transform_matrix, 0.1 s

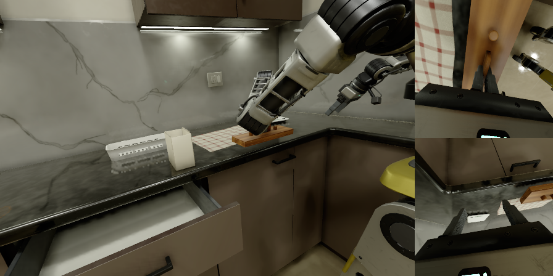R 431 -217 961, 62 19 -76, -27 96 2, 80. L 494 103 925, 6 3 -100, -98 -16 -6, 6. Camera -200 566 1139, 92 -27 -27, -31 -94 -11
right matrix: -0.740 -0.272 0.616 0.431 -0.192 0.962 0.193 -0.217 -0.645 0.024 -0.764 0.961; gripper: 0.080
left matrix: 0.166 -0.984 0.060 0.494 -0.986 -0.164 0.029 0.103 -0.019 -0.064 -0.998 0.925; gripper: 0.006

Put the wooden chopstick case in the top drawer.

right matrix: -0.740 -0.271 0.616 0.431 -0.193 0.962 0.192 -0.216 -0.645 0.023 -0.764 0.961
left matrix: 0.167 -0.984 0.068 0.465 -0.986 -0.165 0.037 0.150 -0.025 -0.073 -0.997 0.924; gripper: 0.000
